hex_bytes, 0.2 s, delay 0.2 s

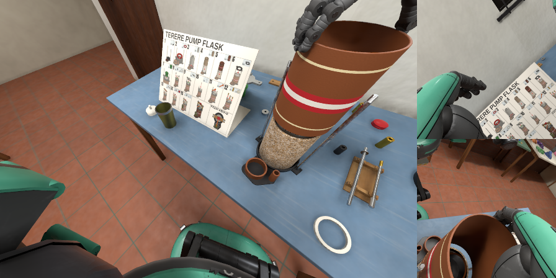R 210 106 246, -2 100 0, -100 -2 -6, 96, tips 17 -21 117, 20 119 115, 4 118 119, -13 115 117, -28 111 97. L -246 -21 349, 29 93 21, -75 36 -55, 96, tips 15 12 123, 21 -106 124, 4 -106 125, -13 -107 122, -28 -104 102. Base. Head 19 41. Camera 450, -6 81 58, 100 8 0

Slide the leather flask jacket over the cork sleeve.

7FD802806800800800000800800800800800800800800800800800800800800800800800800800800800000800800800800800800800800800800800800800800800800800800800800
